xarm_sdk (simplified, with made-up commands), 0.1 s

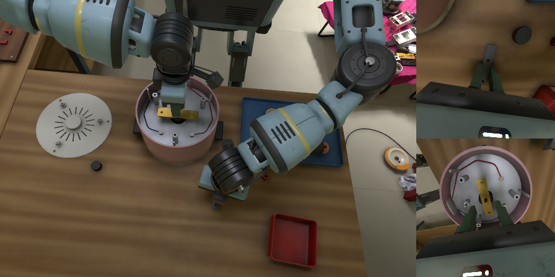R 382 -90 156, 0 0 -100, 100 2 0, 43. L 559 39 13, 0 0 -100, 24 97 0, 15. Base. Camera 718 -31 730, -40 4 -92, -7 100 7
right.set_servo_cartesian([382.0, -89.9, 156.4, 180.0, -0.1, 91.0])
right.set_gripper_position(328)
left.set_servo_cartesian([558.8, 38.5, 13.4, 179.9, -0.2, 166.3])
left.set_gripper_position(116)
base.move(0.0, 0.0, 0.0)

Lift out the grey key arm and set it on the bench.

right.set_servo_cartesian([382.0, -90.0, 156.6, 180.0, -0.2, 91.0])
left.set_gripper_position(262)
base.move(-0.1, -0.2, 0.0)
